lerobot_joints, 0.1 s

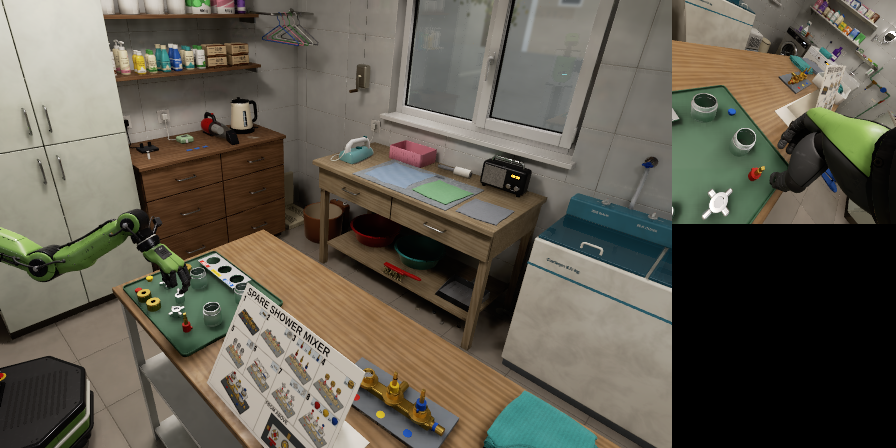R joints 59 32 61 -90 27, 650 -505 988, 0 0 -100, 64 -77 0, 38, tips 15 21 124, 24 73 125, 6 74 125, -10 40 66. Torso joints 637. Base. Camera 586 -1652 1775, 40 79 -47, 90 -44 3
{"j1.pos": 58.7, "j2.pos": 31.8, "j3.pos": 60.9, "j4.pos": -89.9, "j5.pos": 27.3, "grip.pos": 39, "thumb_x.pos": 15.4, "thumb_y.pos": 20.6, "thumb_z.pos": 124.3, "index_x.pos": 23.8, "index_y.pos": 72.9, "index_z.pos": 125.3, "middle_x.pos": 5.9, "middle_y.pos": 73.5, "middle_z.pos": 125.3, "ring_x.pos": -10.1, "ring_y.pos": 40.1, "ring_z.pos": 66.1, "t1.pos": 637.1, "forward.pos": 0.0, "left.pos": 0.0, "turn_left.pos": 0.0}

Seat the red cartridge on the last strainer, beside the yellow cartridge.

{"j1.pos": 59.5, "j2.pos": 31.8, "j3.pos": 58.0, "j4.pos": -87.6, "j5.pos": 26.9, "grip.pos": 39, "thumb_x.pos": 15.5, "thumb_y.pos": 21.0, "thumb_z.pos": 124.3, "index_x.pos": 23.7, "index_y.pos": 73.0, "index_z.pos": 125.3, "middle_x.pos": 5.9, "middle_y.pos": 73.6, "middle_z.pos": 125.3, "ring_x.pos": -10.2, "ring_y.pos": 40.1, "ring_z.pos": 66.2, "t1.pos": 637.1, "forward.pos": 0.0, "left.pos": 0.0, "turn_left.pos": 0.0}
